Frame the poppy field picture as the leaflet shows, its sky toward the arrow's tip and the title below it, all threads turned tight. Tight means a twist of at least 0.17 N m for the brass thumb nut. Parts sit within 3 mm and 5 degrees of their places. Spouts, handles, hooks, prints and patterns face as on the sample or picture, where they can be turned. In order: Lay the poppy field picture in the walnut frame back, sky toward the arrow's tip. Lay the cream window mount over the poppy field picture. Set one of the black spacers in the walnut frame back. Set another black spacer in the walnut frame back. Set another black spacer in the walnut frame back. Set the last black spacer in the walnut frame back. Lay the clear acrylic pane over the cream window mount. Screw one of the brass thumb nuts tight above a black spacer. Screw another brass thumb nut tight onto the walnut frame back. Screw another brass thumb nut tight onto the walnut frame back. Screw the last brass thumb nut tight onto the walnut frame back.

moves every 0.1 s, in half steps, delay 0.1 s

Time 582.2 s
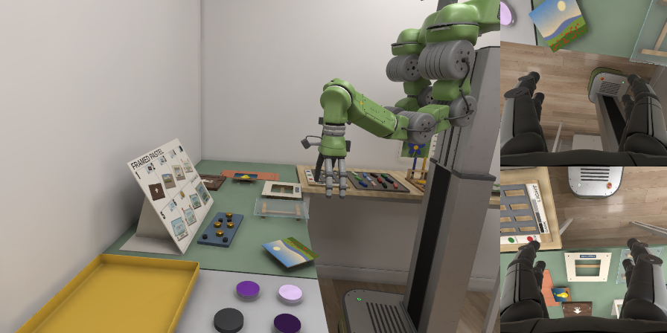C514 R587562581500600500488500401126t518426647i518574647m482574647r482426647e658527595 L560567463500600500499500600126t518574647i518426647m482426647r482574647e629525490

hold
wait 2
R503498502 L503496502
hold
L503498502
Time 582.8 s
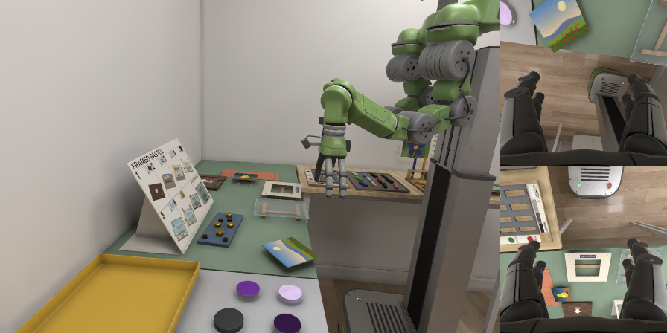C514 R588562581500600500488500401126t518426647i518574647m482574647r482426647e659527595 L560567463500600500499500600126t518574647i518426647m482426647r482574647e629526490

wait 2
B501500501
B505502506
B513505514
B522509524
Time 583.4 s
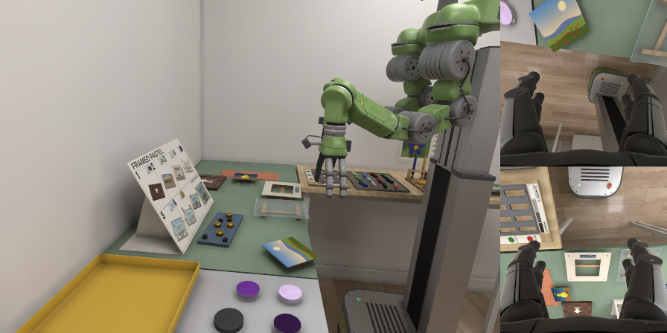C514 R587562581499600500489500401126t518426647i518574647m482574647r482426647e658527595 L560567463500600500498500600126t518574647i518426647m482426647r482574647e629526490

B530513534
B538517543
B545520551
B550522557
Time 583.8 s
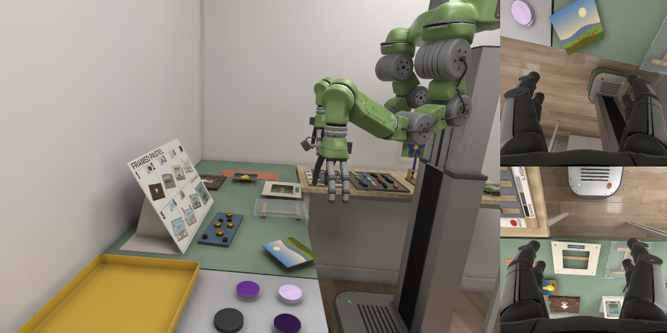C514 R573562570499600500498500400126t518426647i518574647m482574647r482426647e641527589 L556567450499600499489500599126t518574647i518426647m482426647r482574647e622526483

B554524561
B557526564
B558527567
B558528568
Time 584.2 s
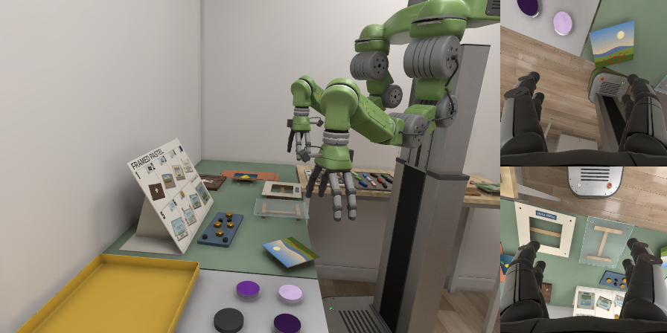C514 R546562544500600500515500401126t518426647i518574647m482574647r482426647e611527576 L550567423500600500472500596126t518574647i518426647m482426647r482574647e610526467

B557527567
B556525563
B552523559
B547521553
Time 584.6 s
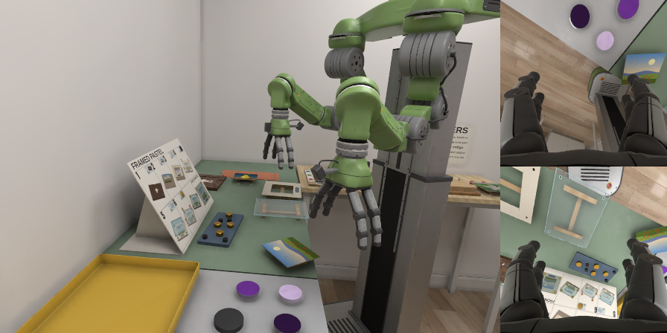C514 R523562511500600500534500406126t518426647i518574647m482574647r482426647e581527555 L551567393500600500454500589126t518574647i518426647m482426647r482574647e601526448

B540518547
B533514538
B525511529
B517507519
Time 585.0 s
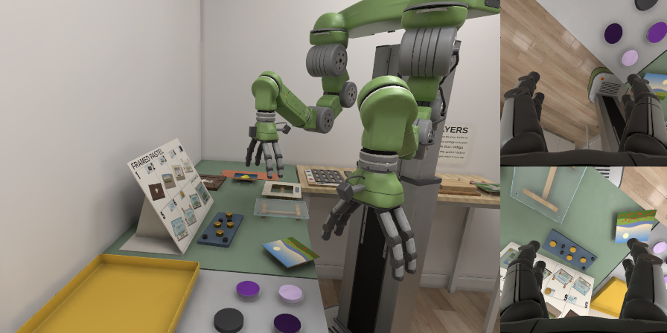C514 R511562484500600500546500411126t518426647i518574647m482574647r482426647e563527536 L554568371500600500443500582126t518574647i518426647m482426647r482574647e597526434

B508503509
hold
hold
hold
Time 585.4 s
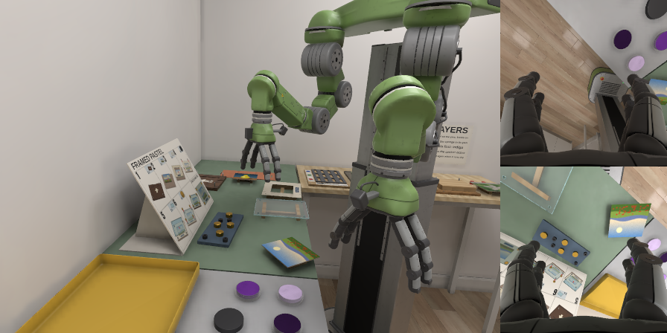C514 R509562477500600500550500413126t518426647i518574647m482574647r482426647e558527531 L556567366500600500440500580126t518574647i518426647m482426647r482574647e596526430

hold
hold
hold
R502500501
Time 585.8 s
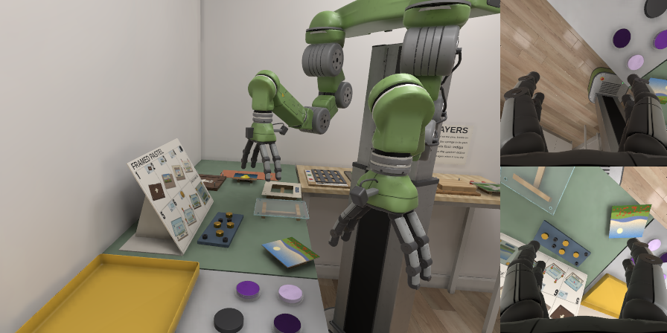C514 R509562478500600500549500413126t518426647i518574647m482574647r482426647e558527531 L556567367500600500440500580126t518574647i518426647m482426647r482574647e596526430

hold
hold
hold
R501502503 L501502503
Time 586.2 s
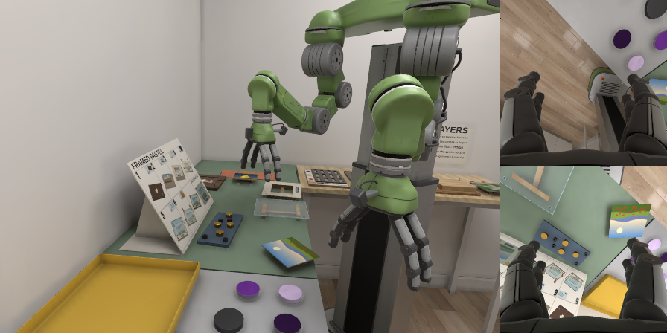C514 R509562478500600500549500413126t518426647i518574647m482574647r482426647e558527531 L556567367500600500440500580126t518574647i518426647m482426647r482574647e596526430

R500514500e498514499 L500514500e498514499
R500530500e500530500 L500530500e500530500
R502546501e500546500 L502544501e500544500
R502554504e500554500 L501552503e502550501
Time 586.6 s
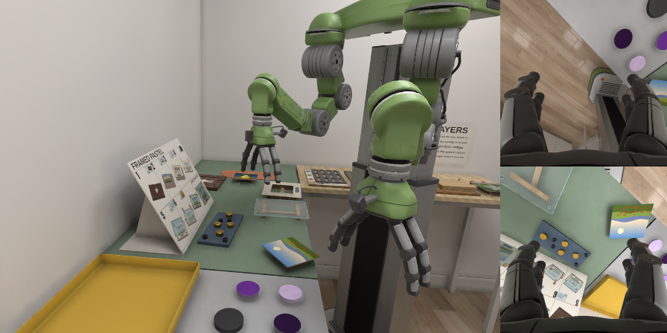C514 R509565478500600500549500413126t518426647i518574647m482574647r482426647e558530531 L556571367500600500440500580126t518574647i518426647m482426647r482574647e596529429

R502552504e500552500 L502550504e500550500
R502546501e500546500 L502546504e500548500
R502534501e498536499 L502534501e498540499
R502518501e499522497 L502518501e498526496
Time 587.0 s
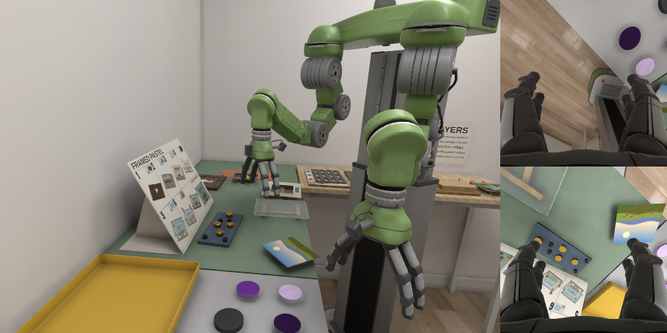C514 R509576478500600500549500413126t518426647i518574647m482574647r482426647e558541531 L556581367500600500440500580126t518574647i518426647m482426647r482574647e596539430

Le498510499
hold
hold
hold
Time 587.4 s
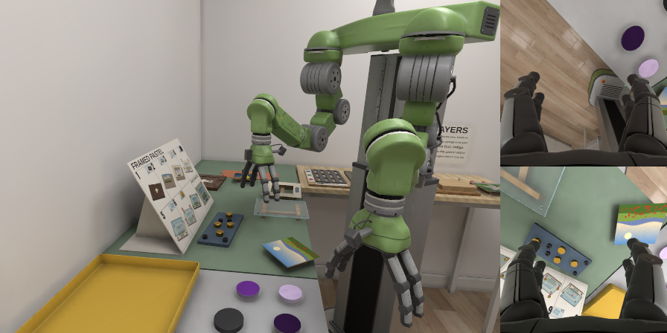C514 R509578478500600500549500413126t518426647i518574647m482574647r482426647e558543531 L556583367500600500440500580126t518574647i518426647m482426647r482574647e596542430

R507506493500486500500t500502500i500499500m500499500r500501500
R516512479500470500500t500502501i500496501m500496501r500504501
R527522465500448500500t500512504i500482505m500482505r500518505
R536528452500432500500t500503500i500497500m500497500r500503500
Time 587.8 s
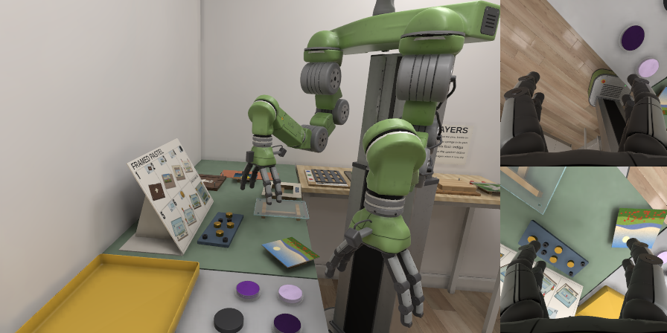C514 R511580476500600500558500418126t518428647i518572647m482572647r482428647e558544531 L556584367500600500440500580126t518574647i518426647m482426647r482574647e596542430

R540534445500422500500t500507502i500489503m500489503r500511503
R542534442498418499500t500495498i500507497m500507497r500493497
R544534443498416499500t500501500i500497500m500497500r500503500
R545534441497416501500t500510501i500485501m500485501r500515501
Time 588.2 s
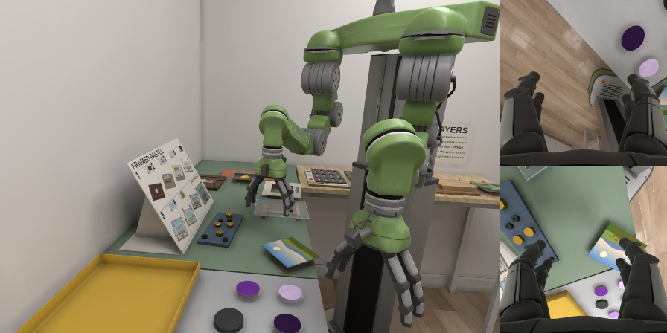C514 R518586465500600501591500459113t518434649i518563650m482563650r482437650e557547527 L556584367500600500440500580126t518574647i518426647m482426647r482574647e596542430

R543536440497416501500t500498498i500505498m500505498r500495498
R541536443498418499500
R537530450498428499500i500513497m500513497r500487497
R530524460498440499500
